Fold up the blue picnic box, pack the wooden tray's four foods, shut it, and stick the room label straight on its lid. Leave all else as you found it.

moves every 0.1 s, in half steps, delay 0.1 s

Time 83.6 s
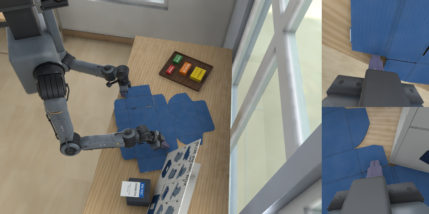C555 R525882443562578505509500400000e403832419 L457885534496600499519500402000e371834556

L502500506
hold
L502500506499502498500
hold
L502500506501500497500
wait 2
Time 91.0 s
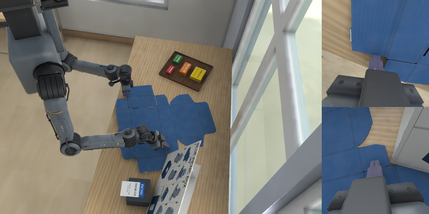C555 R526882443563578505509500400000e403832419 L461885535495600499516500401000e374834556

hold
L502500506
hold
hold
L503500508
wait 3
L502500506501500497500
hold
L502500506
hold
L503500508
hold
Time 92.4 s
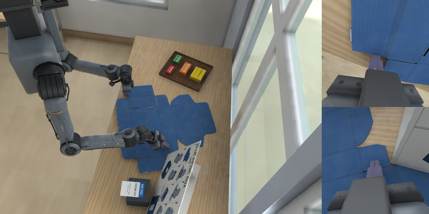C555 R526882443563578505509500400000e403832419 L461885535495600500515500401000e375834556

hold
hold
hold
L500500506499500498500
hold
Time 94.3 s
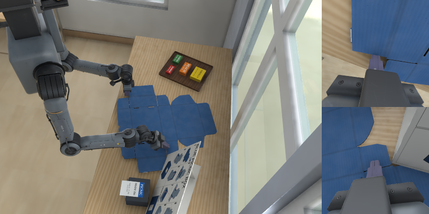C555 R526882443563578505509500400000e403832419 L462885536496600500514500401000e376833555

hold
hold
hold
hold
hold
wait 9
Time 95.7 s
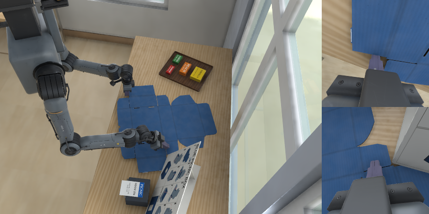C555 R526882443562578505509500400000e403832419 L463885536496600500514500401000e376833555

L499500504
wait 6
L499500504
hold
hold
hold
hold
hold
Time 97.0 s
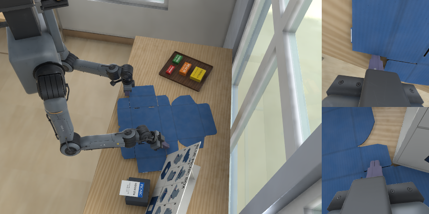C555 R526882443562578505508500400000e403832419 L463885536496600500514500401000e376833555

L500500506
hold
L500500506499500498500
hold
hold
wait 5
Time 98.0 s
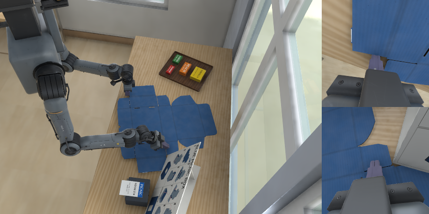C555 R526882443562578505508500400000e403832419 L463885536496600499514500401000e376833555

hold
hold
L499500504
hold
L499500504501500497500
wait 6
L500500506
hold
hold
hold
hold
L498500505502502499500
hold
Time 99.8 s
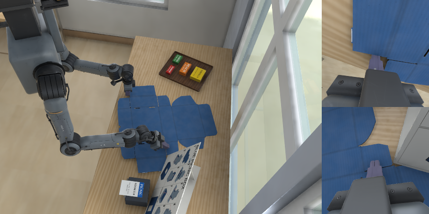C555 R525882443562578505508500400000e403832419 L464885536496600499513500401000e377833555

hold
hold
L499500504
hold
hold
hold
L498500507
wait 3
L500500506
hold
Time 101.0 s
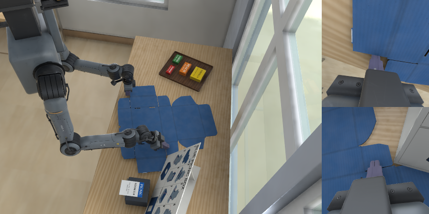C555 R525882443562578505508500400000e403832419 L464885536495600500512500401000e377833555

hold
hold
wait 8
L500500506499500498500
hold
L500500506501500497500
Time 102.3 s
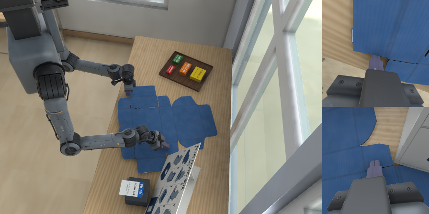C555 R525882443562578505508500400000e403832419 L464885536495600499512500401000e378833555

hold
hold
hold
hold
hold
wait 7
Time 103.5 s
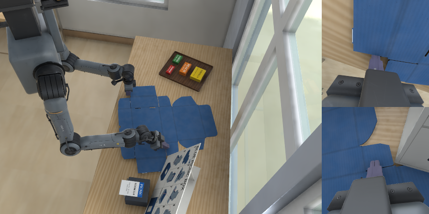C555 R525882443562578505508500400000e403832419 L465885536496600499512500401000e378833555

hold
hold
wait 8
R477528502 L484500503
R484518502 L469500502
R490498501 L458502500
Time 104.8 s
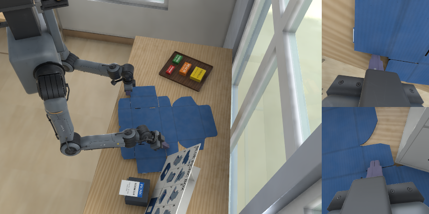C555 R525882443561579505508500400000e403832419 L464884537497600500512500401000e377833555

R498480501 L456500496
R524474502497500510500 L461500492500498500500
R546482505495498515500 L466500489500494500500
R556492508493496517500 L466500489500492500500
R553500507491496518500 L463500490500492500500
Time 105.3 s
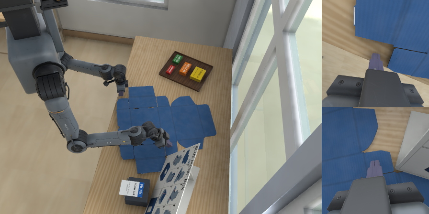C555 R532878444552585503510497401000e416831425 L452884535497600500516500401000e366835558

R553504507490496519500 L474502492
R553504505491498518500
R546506505493498515500
R532514506495498510500
R513522502498500505500
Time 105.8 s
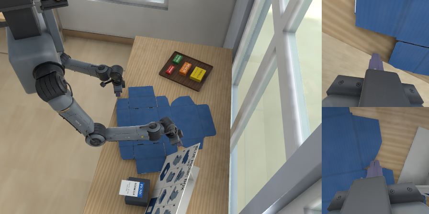C555 R545880445539592498514492401000e434826429 L449884534497600500518500402000e364835559

R502524499
R500514500
R500506500 L500500500
hold
hold
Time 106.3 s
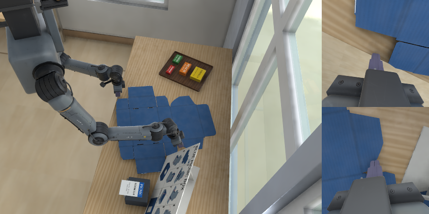C555 R546883445538592497513491401000e437824429 L449884534497600500517500402000e364835559

R500500500
hold
hold
hold
hold
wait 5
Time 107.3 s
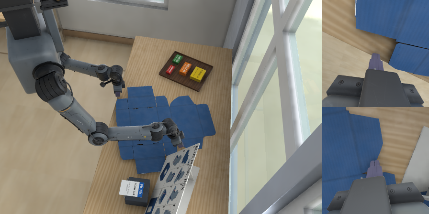C555 R546883445538592497513491401000e437824429 L449884534497600500517500402000e364835559

R490500501
R482500502
R476502504
R476502504
R478500504
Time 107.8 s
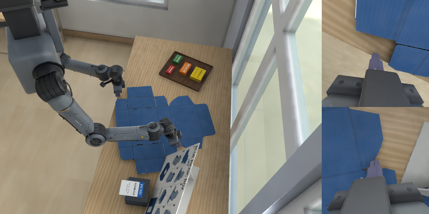C555 R541883446539592497513491401000e433826429 L449884534497600500517500402000e364835559

R475502502
R473502503
R475506502
R484516503
R488526502
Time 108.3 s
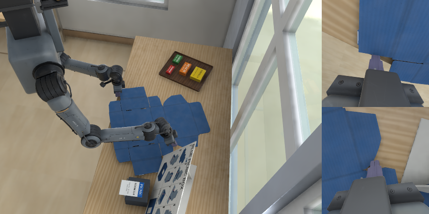C555 R537884447540592497513491401000e428828428 L448884534496600500517500402000e364835559

R487526500
hold
hold
hold
hold
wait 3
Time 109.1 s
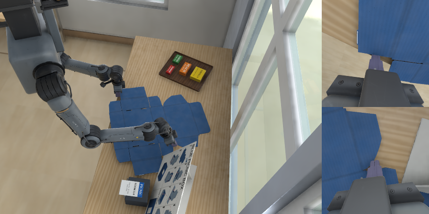C555 R537884447540592498513492401000e427829428 L449885533496600499517500402000e364835559

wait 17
L500500506
hold
L503500508
L503500509
L506500511
L506500511
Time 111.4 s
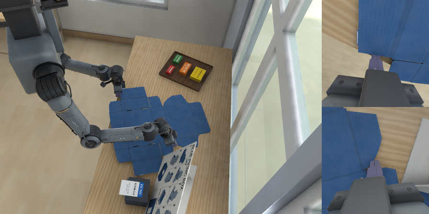C555 R537884447540592498513492401000e427829428 L449885533496600499517500401000e364835558

L506500511
L506500511
L508500512
L508500512
L508500512
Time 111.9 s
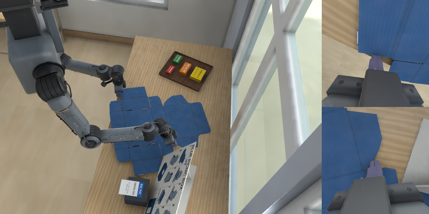C555 R537884447540592498513492401000e427829428 L450885535496600499517500401000e365835558

hold
L505500507
L505500509
L506500511
L506500511501502497500
L506500511
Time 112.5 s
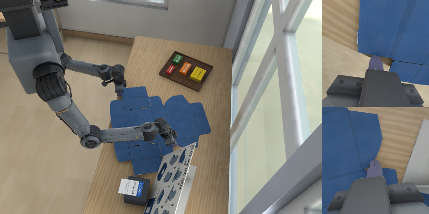C555 R537884447540592498513492401000e427829428 L451885535496600499517500401000e365835558

hold
L505500509
hold
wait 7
L503500508500498500500
hold
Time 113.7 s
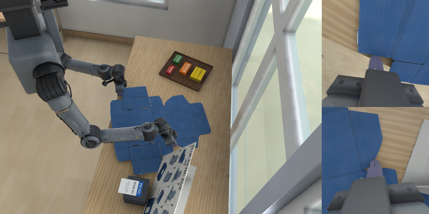C555 R537884447540592498513492401000e427829428 L451885535496600499516500401000e366835558

hold
hold
hold
L503500508501500497500
hold
hold
hold
L503500508
hold
L505500507
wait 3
L503500508
hold
L505500507
hold
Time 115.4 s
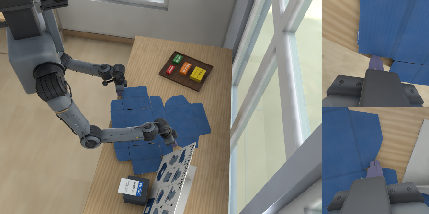C555 R537884447540592498513492401000e427829428 L451885536496600499516500401000e366835558

hold
L503500508
hold
L503500509
hold
hold
L505500507
hold
L505500507
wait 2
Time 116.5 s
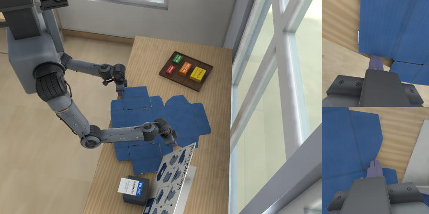C555 R537884447540592498513492401000e427829428 L452885536496600499516500401000e366835558

hold
L503500508
hold
L503500508
hold
L505500507
hold
hold
L503500508
hold
L503500508
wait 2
L503500508
hold
L505500507501502497500
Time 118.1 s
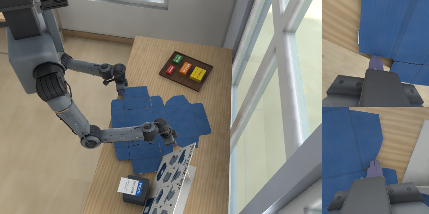C555 R537884447540592498513492401000e427829428 L452885537496600499516500401000e366835558

hold
hold
hold
hold
L503500508
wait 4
L503500508
hold
hold
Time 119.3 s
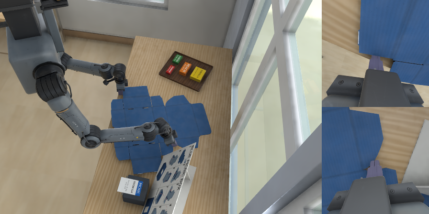C555 R537884447540592498513492401000e427829428 L453885537496600499515500401000e366835558

hold
hold
L505500507
hold
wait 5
L503500508
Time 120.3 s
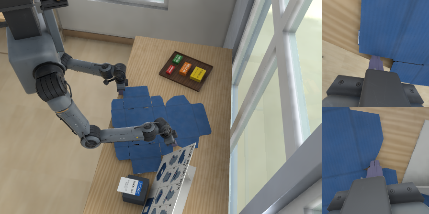C555 R537884447540592498513492401000e427829428 L453885538496600499515500401000e367835558

L503500508500500500500
hold
hold
hold
hold
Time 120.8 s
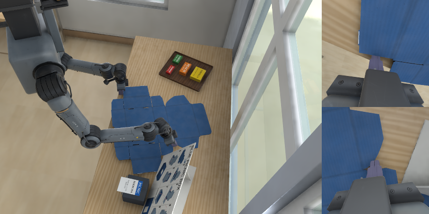C555 R537884447540592498513492401000e427829428 L453885538495600499514500401000e367835558

hold
L503500508
hold
hold
hold
L503500508
hold
L505500507
hold
L503500508501500497500
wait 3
L502500506
hold
hold
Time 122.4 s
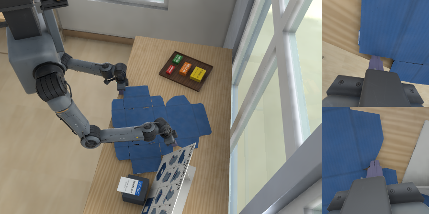C555 R537884447540592498513492401000e427829428 L454885538496600499514500401000e367835558

hold
hold
hold
hold
hold
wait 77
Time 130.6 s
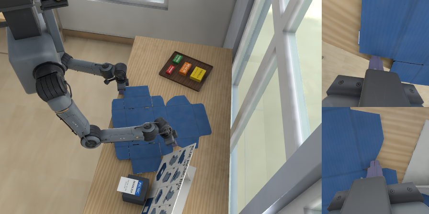C555 R537884447540592498513492401000e427829428 L454885538496600499514500401000e367835558

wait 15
L502500506
hold
hold
hold
hold
hold
hold
hold
hold
hold
hold
hold
hold
hold
hold
L502500506
hold
hold
hold
hold
hold
hold
hold
hold
L502500506
hold
hold
hold
hold
hold
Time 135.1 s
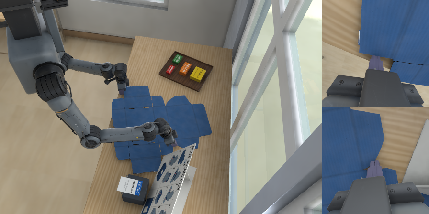C555 R537884447540592498513492401000e427829428 L454885539496600499514500401000e368835558

L502500506
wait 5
L502500506
hold
hold
hold
hold
L502500506
L502500506499502498500
hold
L502500506502500499500
hold
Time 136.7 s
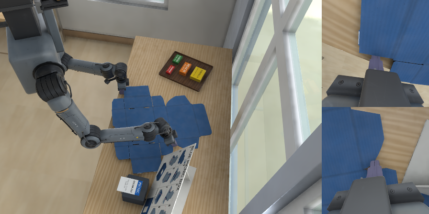C555 R537884447540592498513492401000e427829428 L454885539496600499513499401000e368835557

hold
hold
hold
hold
L502500506
hold
hold
hold
hold
L502500506
hold
hold
hold
hold
L503500508
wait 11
L502500506
hold
hold
hold
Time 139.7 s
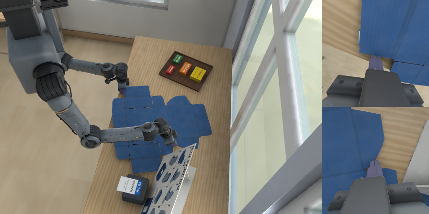C555 R537884447540592498513492401000e427829428 L455885539496600499513500401000e368835558

hold
hold
hold
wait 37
L499500504499500498500
hold
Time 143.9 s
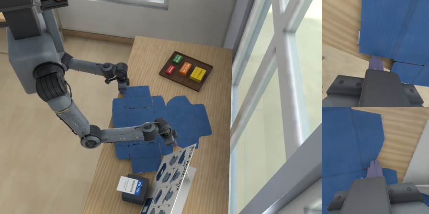C555 R537884447540592498513492401000e427829428 L455885539496600499513500401000e369835558

hold
L500500506502500499500
hold
hold
hold
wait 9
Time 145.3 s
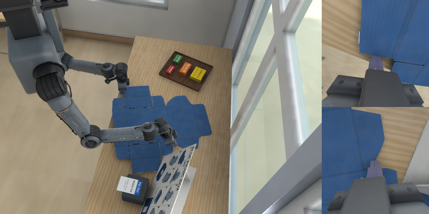C555 R537884447540592498513492401000e427829428 L455885539496600499513500401000e368835558

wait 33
L499500504
hold
hold
hold
hold
hold
hold
hold
hold
hold
hold
hold
hold
hold
hold
hold
hold
hold
hold
hold
hold
hold
hold
hold
hold
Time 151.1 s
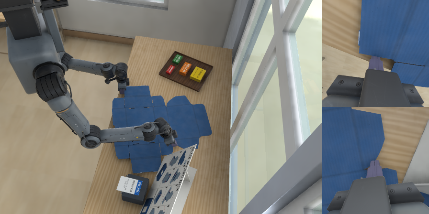C555 R537884447540592498513492401000e427829428 L455885539496600499513500401000e368835558

hold
hold
hold
hold
hold
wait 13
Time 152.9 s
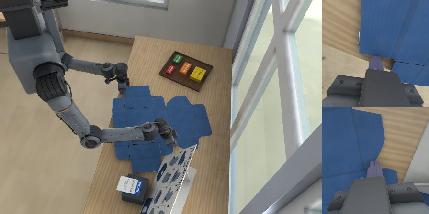C555 R537884447540592498513492401000e427829428 L455885539496600499513500401000e368835558

R485526501
hold
hold
hold
hold
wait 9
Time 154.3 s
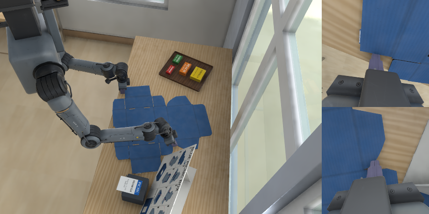C555 R537884447540592498513492401000e427829428 L456885540496600500513500401000e369835558

hold
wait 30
L497502503500502500500
hold
L497500503
hold
